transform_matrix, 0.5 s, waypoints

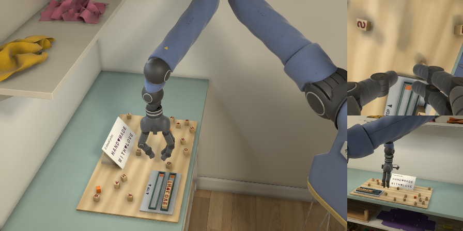R 528 -580 882, -4 6 -100, -91 42 6, 22, tips 0 -23 176, 15 22 178, -15 22 179. Base. Camera 1017 576 1920, -36 -74 -57, -90 43 1
matrix: -0.422 -0.906 -0.035 0.528 -0.906 0.420 0.055 -0.580 -0.035 0.055 -0.998 0.882; gripper: 0.022; thumb: 0.000 -0.023 0.176; index: 0.015 0.022 0.178; middle: -0.015 0.022 0.179
base: 0.000 0.000 0.000

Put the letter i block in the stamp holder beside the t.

matrix: -0.778 -0.628 -0.006 0.517 -0.628 0.777 0.045 -0.770 -0.023 0.039 -0.999 0.882
